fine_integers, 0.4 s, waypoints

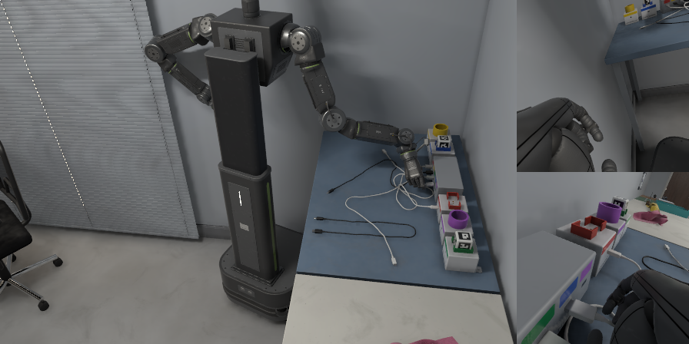R 118 -686 29, 15 -41 -90, -93 -36 0, 11, tips 16 22 91, 15 56 91, 5 36 62, -8 34 55, -18 33 50. L 132 221 75, -21 -27 -94, -79 62 0, 13, tips 14 -21 90, 15 -58 91, 6 -37 62, -8 -33 55, -18 -33 50. Base. Camera -1359 -989 1152, 66 48 -58, 54 -84 -9
11823,-68645,2895,23393,-16066,5296,1133,1619,2232,9080,1455,5625,9118,527,3624,6201,-823,3381,5543,-1779,3268,4968,13158,22097,7530,12335,-25364,2191,1326,1426,-2140,9045,1454,-5757,9132,558,-3696,6183,-827,-3342,5524,-1804,-3317,4986,0,0,0

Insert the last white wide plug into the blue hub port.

11737,-68640,3322,23422,-16110,5388,1391,1315,2005,9085,1459,5605,9110,527,3654,6151,-827,3390,5564,-1759,3255,4965,13150,22138,7519,12334,-25366,2206,1335,1431,-2172,9047,1456,-5712,9129,556,-3707,6137,-830,-3335,5520,-1749,-3322,4931,6,-13,-1
